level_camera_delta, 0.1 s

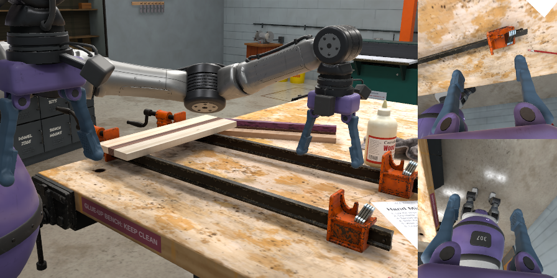R -187 183 512, 0 100 0, -68 0 -73, 100. L 232 284 836, 0 100 0, 76 0 -65, 100. Camera 466, 0 29 96, 100 0 0

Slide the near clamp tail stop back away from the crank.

done
